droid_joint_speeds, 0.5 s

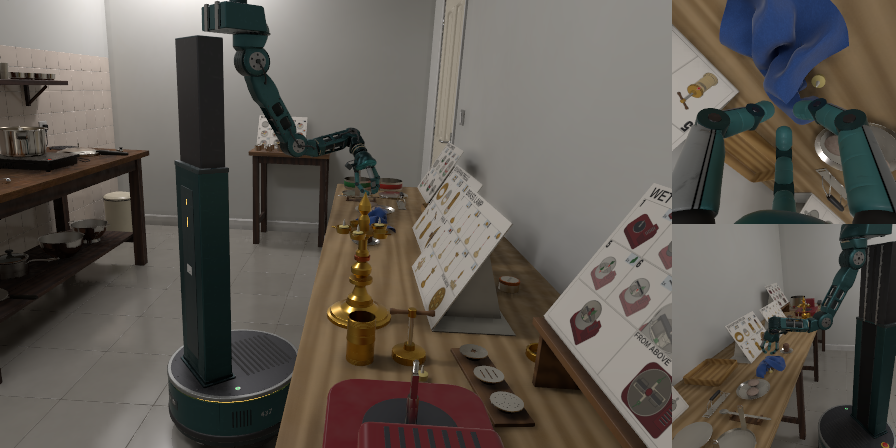R joints 5 24 79 -57 -100 -80, 524 -176 135, 17 -32 -93, 38 89 -24, 23, tips 0 -20 152, 17 10 152, -17 10 152. Torso joints 774. Base. Camera -771 -1694 535, 57 78 -26, 81 -59 4

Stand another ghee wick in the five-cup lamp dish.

[-0.07, 0.00, -0.13, 0.05, 0.09, 0.09, 0.84, 0.000, 0.000, 0.000, 0.000, 0.000, 0.000, 0.000, 0.000, 0.000, 0.000, 0.000, 0.000, 0.000]
